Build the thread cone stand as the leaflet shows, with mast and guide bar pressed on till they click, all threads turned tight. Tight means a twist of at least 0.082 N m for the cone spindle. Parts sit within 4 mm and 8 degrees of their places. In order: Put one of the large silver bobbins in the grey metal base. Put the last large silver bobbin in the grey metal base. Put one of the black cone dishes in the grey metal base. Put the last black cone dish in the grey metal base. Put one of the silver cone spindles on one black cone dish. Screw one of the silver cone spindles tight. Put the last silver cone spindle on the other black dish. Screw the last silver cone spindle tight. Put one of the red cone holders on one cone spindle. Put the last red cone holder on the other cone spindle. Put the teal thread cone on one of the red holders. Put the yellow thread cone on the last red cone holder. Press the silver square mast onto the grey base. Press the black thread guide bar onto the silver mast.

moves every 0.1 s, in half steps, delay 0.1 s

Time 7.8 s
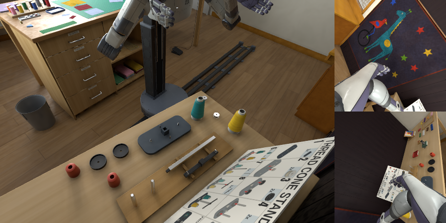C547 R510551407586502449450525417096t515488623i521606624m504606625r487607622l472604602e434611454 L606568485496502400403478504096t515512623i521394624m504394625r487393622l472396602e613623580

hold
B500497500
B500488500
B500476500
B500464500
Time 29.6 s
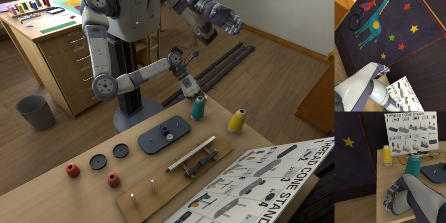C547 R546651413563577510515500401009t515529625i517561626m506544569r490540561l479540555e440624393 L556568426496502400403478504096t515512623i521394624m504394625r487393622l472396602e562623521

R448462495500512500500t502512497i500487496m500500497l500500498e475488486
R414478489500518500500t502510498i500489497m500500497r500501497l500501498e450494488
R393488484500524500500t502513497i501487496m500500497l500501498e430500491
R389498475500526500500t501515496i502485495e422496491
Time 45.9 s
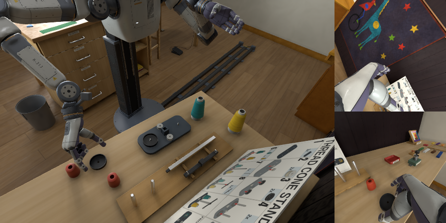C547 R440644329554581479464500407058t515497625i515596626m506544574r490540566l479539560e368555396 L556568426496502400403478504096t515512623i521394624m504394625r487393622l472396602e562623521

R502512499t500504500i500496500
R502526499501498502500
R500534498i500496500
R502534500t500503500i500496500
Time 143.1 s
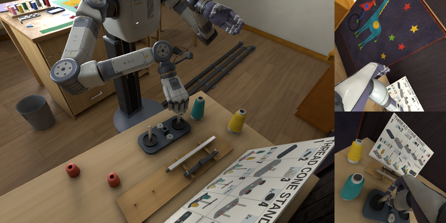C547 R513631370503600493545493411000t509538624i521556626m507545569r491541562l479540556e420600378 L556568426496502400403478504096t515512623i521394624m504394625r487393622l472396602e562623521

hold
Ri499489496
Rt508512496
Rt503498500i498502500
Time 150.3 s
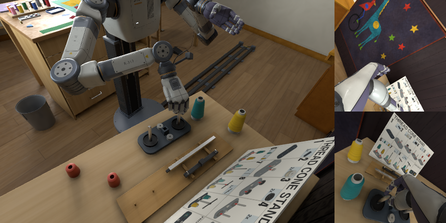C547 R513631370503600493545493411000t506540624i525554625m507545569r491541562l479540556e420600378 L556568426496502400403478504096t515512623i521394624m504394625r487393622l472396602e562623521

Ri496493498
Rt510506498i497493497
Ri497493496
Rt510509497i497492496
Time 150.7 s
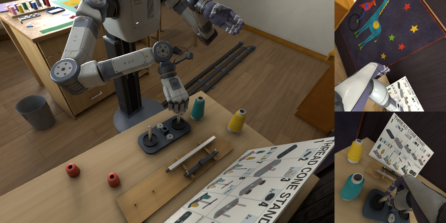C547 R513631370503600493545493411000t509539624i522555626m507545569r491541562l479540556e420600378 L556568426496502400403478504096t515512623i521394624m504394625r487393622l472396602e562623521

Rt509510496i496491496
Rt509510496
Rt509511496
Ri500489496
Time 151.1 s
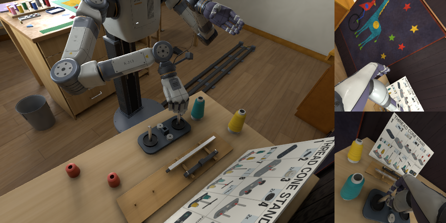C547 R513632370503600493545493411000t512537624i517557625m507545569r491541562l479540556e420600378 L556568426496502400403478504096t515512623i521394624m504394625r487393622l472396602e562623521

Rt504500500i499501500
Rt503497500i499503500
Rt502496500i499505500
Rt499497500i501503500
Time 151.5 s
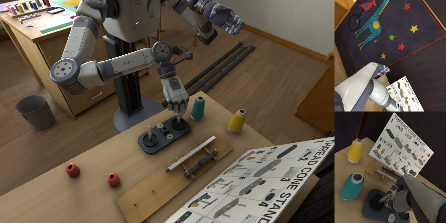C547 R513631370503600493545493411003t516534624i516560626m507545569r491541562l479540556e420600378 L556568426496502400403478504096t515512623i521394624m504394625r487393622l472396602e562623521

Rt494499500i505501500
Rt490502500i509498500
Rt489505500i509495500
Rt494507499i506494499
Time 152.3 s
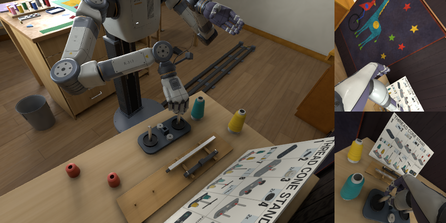C547 R513631370503600493545493411000t507541624i525554625m507545569r491541562l479540556e420600378 L556568426496502400403478504096t515512623i521394624m504394625r487393622l472396602e562623521

hold
R500502500t510507498i497493497
Ri497492496
Rt510509497i496492496
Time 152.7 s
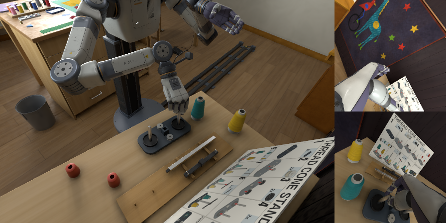C547 R513631370504600493545493411000t508539624i522555626m507545569r491541562l479540556e420600378 L556568426496502400403478504096t515512623i521394624m504394625r487393622l472396602e562623521

Rt510509496
Rt510510496i497490496
Rt509511496
Rt507512496
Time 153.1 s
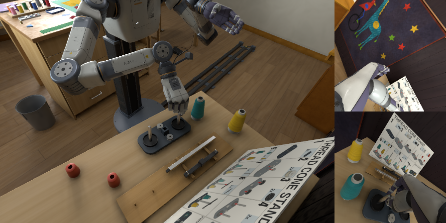C547 R513632370503600493545493411000t513537624i517558626m507545569r491541562l479540556e420600378 L556568426496502400403478504096t515512623i521394624m504394625r487393622l472396602e562623521

Rt502498500i499502500
Rt502495500i499505500
Rt501496500i500505500
Rt497498500i504503500
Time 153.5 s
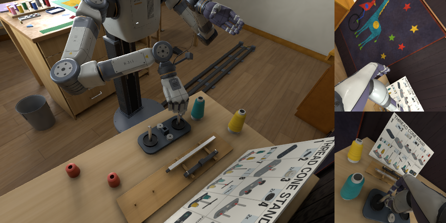C547 R513632370503600493545493411004t516533624i515561625m507545569r491541562l479540556e420600378 L556568426496502400403478504096t515512623i521394624m504394625r487393622l472396602e562623521

Rt491501500i508499500
Rt489504500i510495500
Rt491506500i507494500
Rt498507499i502493499
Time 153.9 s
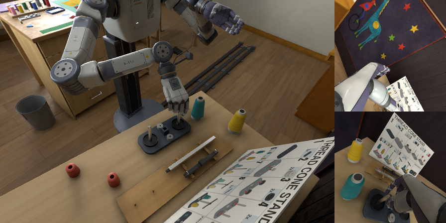C547 R513632370503600493545493411003t506534624i525560626m507545569r491541562l479540556e420600378 L556568426496502400403478504096t515512623i521394624m504394625r487393622l472396602e562623521

Rt506510499i497491498
Rt510511498i495489497
Rt510506499i496493498
hold
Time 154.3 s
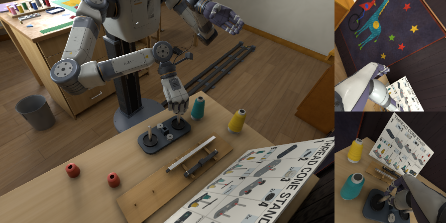C547 R513632370503600493545493411000t507540624i524554626m507545569r491541562l479540556e420600378 L556568426496502400403478504096t515512623i521394624m504394625r487393622l472396602e562623521

Ri497493497
Rt509508497i497492496
Rt509509497i496492496
Rt510510496
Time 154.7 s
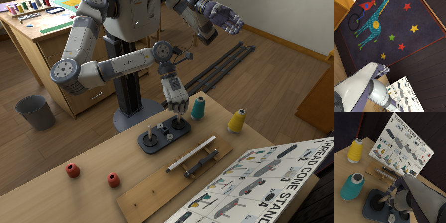C547 R513632370503600493545493411000t509539624i522556626m507545569r491541562l479540556e420600378 L556568426496502400403478504096t515512623i521394624m504394625r487393622l472396602e562623521

Ri497490496
hold
Rt508512496
Rt503499500i499501500
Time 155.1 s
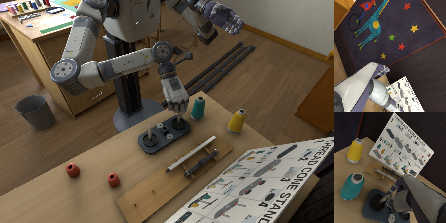C547 R513632370503600493545493411000t513537624i516558626m507545569r491541562l479540556e420600378 L556568426496502400403478504096t515512623i521394624m504394625r487393622l472396602e562623521

Rt502496500i499504500
Rt502495500i499505500
Rt499497500i502503500
Rt493500500i506501500
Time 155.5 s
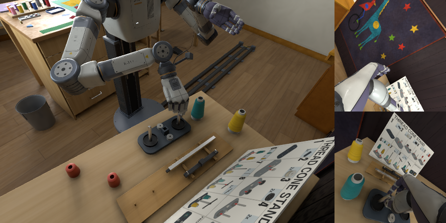C547 R513632370503600493545493411006t516532624i516562626m507545569r491541562l479540556e420600378 L556568426496502400403478504096t515512623i521394624m504394625r487393622l472396602e562623521

Rt490504500i510497500
Rt490506500i509495500
Rt495507499i504494499
Rt503509499i499491498
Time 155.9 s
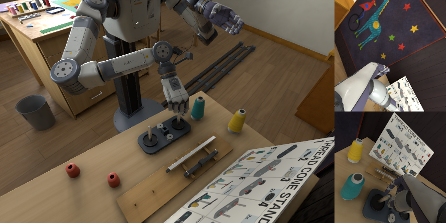C547 R513632370503600493545493411001t504536624i526559626m507545569r491541562l479540556e420600378 L556568426496502400403478504096t515512623i521394624m504394625r487393622l472396602e562623521

Rt508511498i495489497
Rt509510498i495489497
Rt509506499i496493498
Rt510506498i497493497
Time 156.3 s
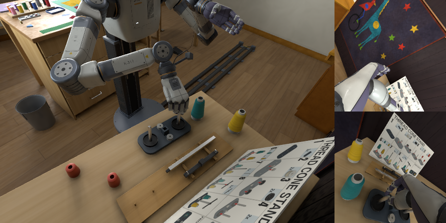C547 R513632370504600493545493411000t506541624i523554625m507545569r491541562l479540556e420600378 L556568426496502400403478504096t515512623i521394624m504394625r487393622l472396602e562623521

hold
Rt510508497i497492496
Rt510509497
Rt510510496i497491496
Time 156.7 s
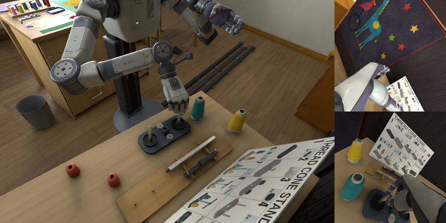C547 R513632370504600493545493411000t508538624i521556625m507545569r491541562l479540556e420600378 L556568426496502400403478504096t515512623i521394624m504394625r487393622l472396602e562623521

Rt510511496
hold
Ri500489496
Rt505497500i498503500
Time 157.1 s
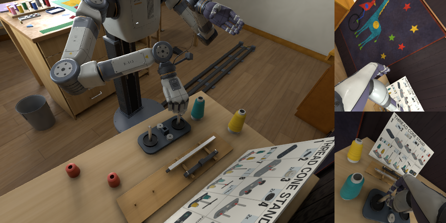C547 R513632370503600493545493411000t512537624i518557625m507545569r491541562l479540556e420600378 L556568426496502400403478504096t515512623i521394624m504394625r487393622l472396602e562623521

Rt505494500i498505500
Rt503495500i500505500
Rt496498500i504502500
Rt490502500i508499500
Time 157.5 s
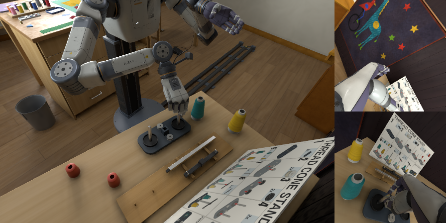C547 R513632370503600493545493411006t514532624i517562625m507545569r491541562l479540556e420600378 L556568426496502400403478504096t515512623i521394624m504394625r487393622l472396602e562623521

Rt489505500i510495500
Rt493506500i507494500
Rt500508500i501493499
Rt507510499i496490498
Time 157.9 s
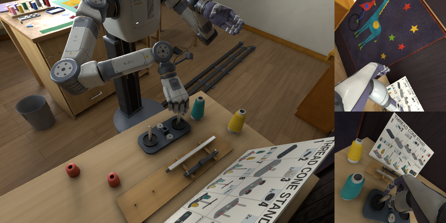C547 R513632370503600493545493411000t504537624i527557626m507545569r491541562l479540556e420600378 L556568426496502400403478504096t515512623i521394624m504394625r487393622l472396602e562623521

Rt510511498i495489496
Rt510506499i496493498
hold
Rt510506498i497493497
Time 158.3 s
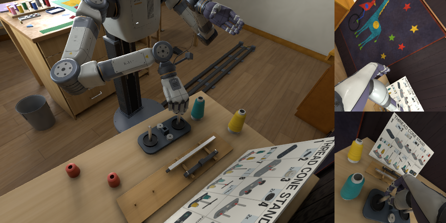C547 R513632370503600493545493411000t507540624i524554626m507545569r491541562l479540556e420600378 L556568426496502400403478504096t515512623i521394624m504394625r487393622l472396602e562623521

Rt510507497i496492496
Rt510508497
Rt511509497i497492496
Ri497491496
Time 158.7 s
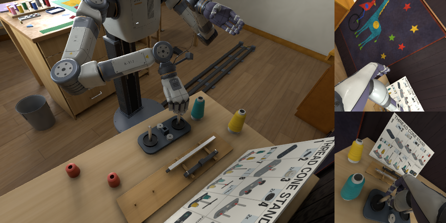C547 R514632370504600493545493411000t508538624i520556625m507545569r491541562l479540556e420600378 L556568426496502400403478504096t515512623i521394624m504394625r487393622l472396602e562623521

Rt511511496
hold
Rt507509497i501491497
Rt505501499i500498499
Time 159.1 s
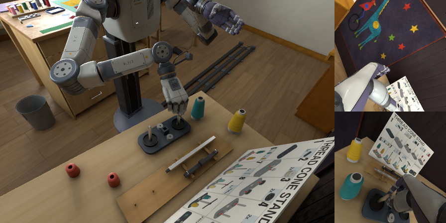C547 R513632369503600493545493411000t512538623i516557625m507545569r491541562l479540556e419600378 L555568426496502400403478504096t515512623i521394624m504394625r487393622l472396602e562623521

Rt504494500i499505500
Rt504494500i499506500
hold
Ri500502500
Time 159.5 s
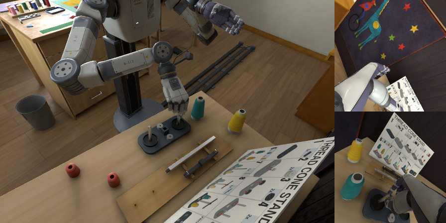C547 R513632370503600493545493411005t515533623i515562625m507545569r491541562l479540556e420600378 L556568426496502400403478504096t515512623i521394624m504394625r487393622l472396602e562623521

Ri501501500
Ri500501500
Ri499500500m500500501
Rt499499501m499500502r499499503l500499502
Rl500498503
Rt500497501i500501500m500500502l500499503
Rt500498500m500500502r500500501
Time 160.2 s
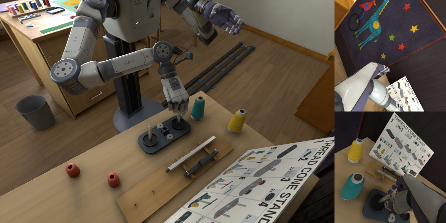C547 R513632370503600493545493411008t515531624i515563625m506545571r490540565l479539558e420600378 L556568426496502400403478504096t515512623i521394624m504394625r487393622l472396602e562623521

R500496500i500501500r500500501
R500486500
R500476500m500499501
R500468500
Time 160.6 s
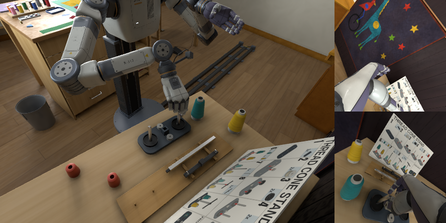C547 R513630370503600493545493411010t515529624i515564625m506544573r490540566l479539560e420600377 L556568426496502400403478504096t515512623i521394624m504394625r487393622l472396602e562623521

R500466500m500499501
R500472500500500498500
R500482500501500496500
hold
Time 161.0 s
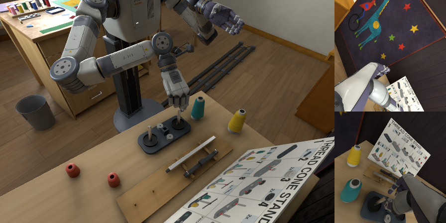C547 R513624370504600494545492411010t515529624i515564625m506543574r490540566l479539560e421598377 L556568426496502400403478504096t515512623i521394624m504394625r487393622l472396602e562623521

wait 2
Ri500501500
Rt500495502i500507502m500500506
Rt500482502i499521502m499507525
Rt500469501i505532501m498531545
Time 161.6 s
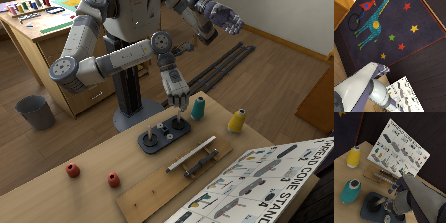C547 R513623370505600494545492411015t515526625i515570627m506543578r490540566l479539560e420597377 L556568426496502400403478504096t515512623i521394624m504394625r487393622l472396602e562623521

Rt500466498i505529498m501553542
Rt500476496i506519496m502549522
Ri503509497m501533504
Ri503505499m500515500
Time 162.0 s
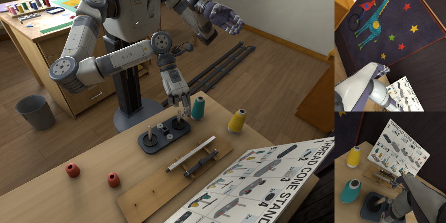C547 R513624370505600494545492411093t515490624i522602626m507596626r490540566l479539560e420597377 L556568426496502400403478504096t515512623i521394624m504394625r487393622l472396602e562623521

hold
Rt500506501i501498500m500495500
R498500500503498495500t500517502i500486501m500488500
R498500500507498489500t500516501i500486501m500489500
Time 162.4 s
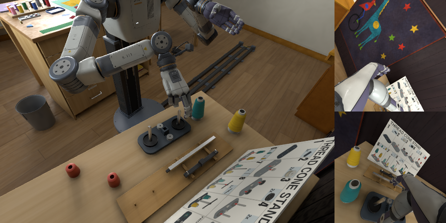C547 R513624370505600494545492411095t515492624i524602625m506601625r490540566l479539560e420597377 L556568426496502400403478504096t515512623i521394624m504394625r487393622l472396602e562623521

R497500497513498482500t500513500i500489500m500488500
R495502497516498475500t500511500i500489500m500488500
R493502496519498472500t500514500i500489500m500488500
R493502496520498468500t500512500i500489500m500488500
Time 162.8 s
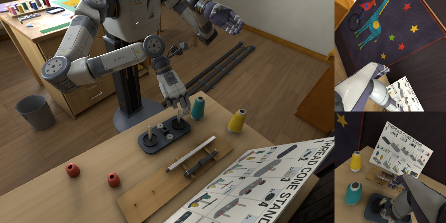C547 R513624370519598503546494411059t515510625i523584626m506585625r490540566l479539560e414598378 L556568426496502400403478504096t515512623i521394624m504394625r487393622l472396602e562623521

R495502497520496468500t500501500i500501500m500499500
R495504497522496468500t500504499i500498499m500497499r500500499l500500499
R495504497522496468500t500499500i500498500m500498500r500501500l501500500
R495504495522498468500t500504500i500495500m500496500r500500499l500500499
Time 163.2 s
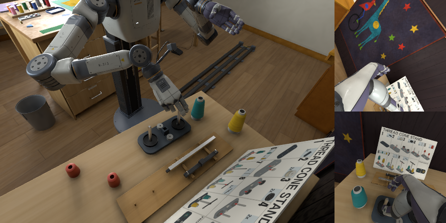C547 R513624370539590518547497412045t515518624i523579625m506579625r490540566l479539559e401597380 L556568426496502400403478504096t515512623i521394624m504394625r487393622l472396602e562623521

R495504495520498470500t500501500i500498500r500500501l500500501e450480512
R495504497520498470500t500503500i500499500l500500501
R495504497517498473500t501508499i500496499m500496499r500500499l500500499
R497504497514498477500t500501500i500499500m500499500r500500499l501500500
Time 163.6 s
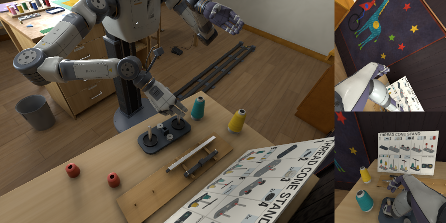C547 R513624369557577530548499412040t515521624i523576625m506576625r490540566l479539560e391594383 L556568426496502400403478504096t515512623i521394624m504394625r487393622l472396602e562624521

R499502498511498482500t500505499i500496499m500496499r500500499l500500499
R499502498509500488500t500496500i500500501m500500501r500500501l500500501
R498502500506500493500
Rt500496501
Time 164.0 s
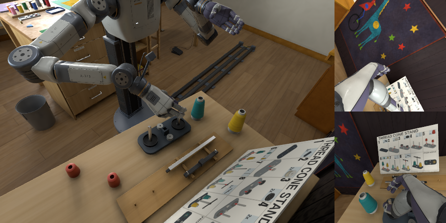C547 R512624369565567536548501412035t515523624i523573625m506573625r490540566l478539559e387592384 L556568426496502400403478504096t515512623i521394624m504394625r487393622l472396602e562624521

hold
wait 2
R500524500t500506500i500493500m500494500
R502546500498500500500
R502554499t500506500m500494500
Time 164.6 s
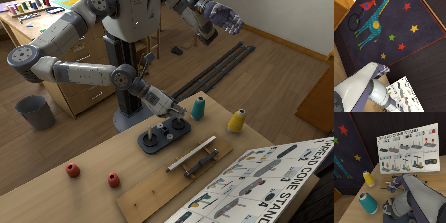C547 R512626369565567536548500413035t515522625i523572626m506572626r490540566l478539560e387592385 L556568426496502400403478504096t515512623i521394624m504394625r487393622l472396602e562624521

R500544498t500504499i500497499m500497499r500500499l500500499
R500526498t499500500i500499500r500500499
Rt499500500r500500501l501500500
Rr500500501
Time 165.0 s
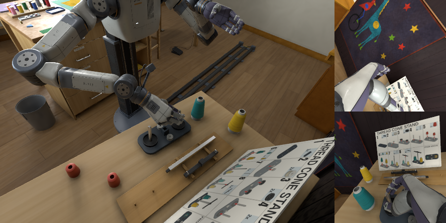C547 R512635369565567536549500413023t515528624i523566625m506566625r490540566l478539559e387596386 L556568426496502400403478504096t515512623i521394624m504394625r487393622l472396602e562624521

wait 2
Rt500505500i500493499m500496500
hold
Rt500505500i500494500m500496501
Rt500505500i500496500m500496500
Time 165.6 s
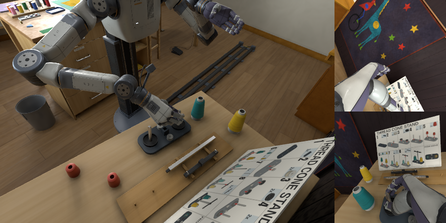C547 R513635369565567536548500413016t515530624i524561625m506563625r490540566l479539560e387596386 L556568426496502400403478504096t515512623i521394624m504394625r487393622l472396602e562624521

Rt500505500i500495500m500495500
Rt500505500i500495500m500495500
Rt501500500i500499500m500495500
Rm500495500
